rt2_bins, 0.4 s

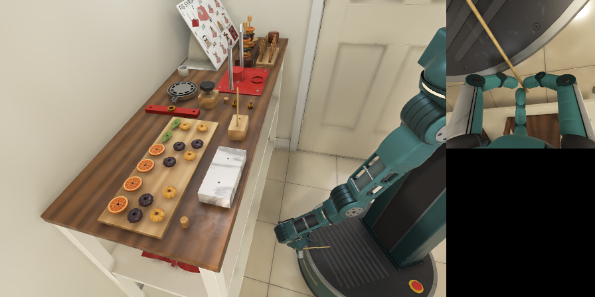R 289 -72 242, -12 2 -99, 95 31 -10, 12, tips 0 -14 137, 13 7 136, -13 7 136. Base. Camera 662 351 1356, -13 -72 -69, -97 24 -7

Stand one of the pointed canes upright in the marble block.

0 128 128 128 128 128 128 241 128 130 128 127 128 129 129 127 129 128 128 128
